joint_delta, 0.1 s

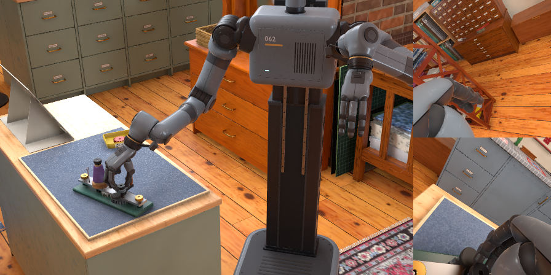R joints -10 22 9 104 -2 -70 46, 474 -502 85, 0 1 -100, 66 -75 0, 19, tips 16 29 123, 25 64 125, 6 65 123, -13 40 63. L joints 41 64 -19 130 57 -98 54, 556 214 430, 0 1 -100, -100 1 0, 96, tips 17 13 122, 29 -106 123, 6 -107 125, -18 -107 121. Torso joints 723. Base. Camera 1976 252 1094, -85 -26 -45, -27 96 -3

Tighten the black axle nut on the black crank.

R588425509429327359723485t501509498i500495498m500497499r500500498 L501500500499500500500500 B500500500
